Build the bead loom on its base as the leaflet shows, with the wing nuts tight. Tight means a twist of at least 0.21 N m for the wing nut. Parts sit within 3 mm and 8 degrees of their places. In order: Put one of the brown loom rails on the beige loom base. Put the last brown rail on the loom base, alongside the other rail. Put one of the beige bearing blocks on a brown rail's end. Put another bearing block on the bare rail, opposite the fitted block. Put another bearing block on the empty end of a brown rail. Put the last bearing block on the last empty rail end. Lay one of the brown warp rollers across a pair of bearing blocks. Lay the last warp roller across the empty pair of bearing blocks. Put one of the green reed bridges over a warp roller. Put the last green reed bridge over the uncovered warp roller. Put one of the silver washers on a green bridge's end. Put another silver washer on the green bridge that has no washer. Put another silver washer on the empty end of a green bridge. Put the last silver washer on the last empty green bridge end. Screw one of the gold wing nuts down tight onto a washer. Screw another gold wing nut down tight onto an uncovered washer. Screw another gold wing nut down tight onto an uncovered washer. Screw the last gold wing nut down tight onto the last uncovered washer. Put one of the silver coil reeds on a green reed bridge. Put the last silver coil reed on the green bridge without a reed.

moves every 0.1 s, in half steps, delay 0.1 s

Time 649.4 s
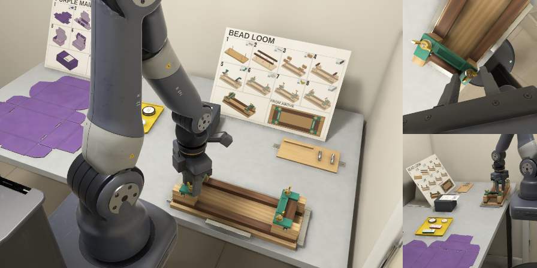C539 R499675411500600500560500420039e476539387

R502500500500388502500
R500500498500388502500
R500500498500388500500
R500498500500390500500
R500498500500388500500
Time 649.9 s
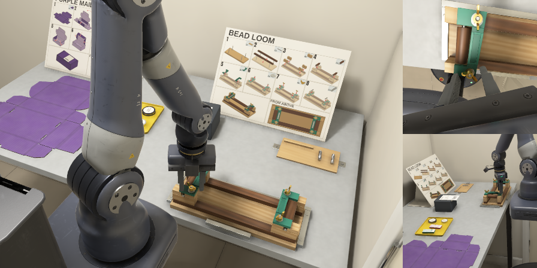C539 R500675411500600500599500513039e476539387

R500500500502388500500
R500500500500388502500
R500500500500388500500
R502500500500396500461
R500500498500436500500
